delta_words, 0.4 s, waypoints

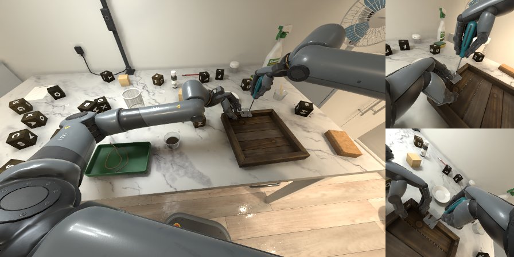R 259 301 440, 0 100 -1, -25 1 97, 1, tips 25 36 123, 25 62 126, 6 45 119, -14 43 56. L 184 374 408, 66 69 -29, -43 3 -90, 34, tips 17 -22 124, 26 -72 125, 6 -72 124, -15 -72 121. Base. Head 13 50. Camera 440, 0 76 65, 100 0 0

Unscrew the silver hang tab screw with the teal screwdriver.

R left 3 down 1 away 3 cw 28 tipright 1 close 1t498514495i498483494m500502501r500500500 L down 11 tipnear 2 tipleft 1 open 1t500501500i500500500r500495501 B500500500
